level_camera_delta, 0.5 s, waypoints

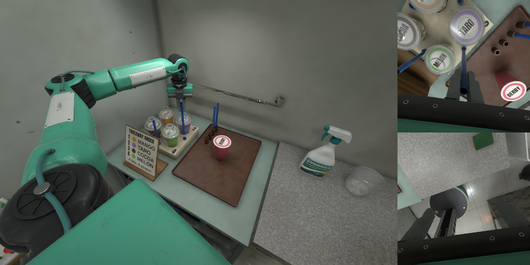R 515 241 50, 0 100 0, 77 0 -64, 110. L -83 436 655, 0 100 0, 100 0 1, 11. Base. Head 40 42. Camera 691, 0 67 74, 100 0 0

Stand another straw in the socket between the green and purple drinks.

R500500501500500500500 L500534500500500500498 B500500500
